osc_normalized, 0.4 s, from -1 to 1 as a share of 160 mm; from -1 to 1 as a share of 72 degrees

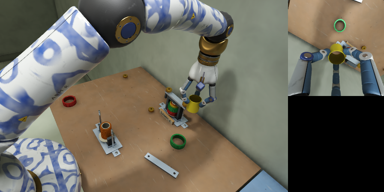R 647 9 1020, 0 0 -100, -10 100 0, 39, tips 0 -26 146, 25 15 146, -24 14 146. Base. Camera 207 -292 1430, 45 63 -64, 84 -54 6

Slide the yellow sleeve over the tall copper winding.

[-0.530, 0.232, 0.033, 0.000, 0.000, -0.141, 0.65, 0.000, 0.000, 0.000, 0.000, 0.000, 0.000, 0.000, 0.000, 0.000, 0.000, 0.000, 0.000]
